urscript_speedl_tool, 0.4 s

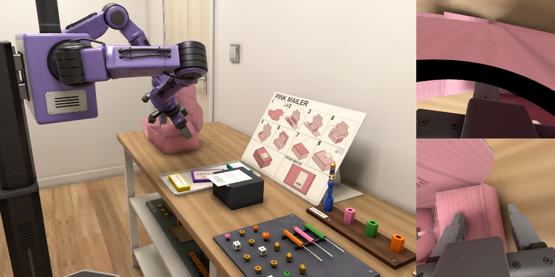R -94 375 1308, 34 78 52, 43 36 -83, 66. L -212 402 1512, 0 100 0, 46 0 -89, 0. Base. Camera 474, 0 30 95, 100 0 0

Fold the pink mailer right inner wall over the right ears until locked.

speedl(in_tool([-0.032, -0.032, 0.051, -0.23, 0.01, -0.14]), a=5) # right
rq_move(76) # right
speedl(in_tool([0.000, 0.000, 0.000, 0.00, 0.00, 0.00]), a=5) # left
rq_move(255) # left
set_base([0.000, 0.000, 0.000])
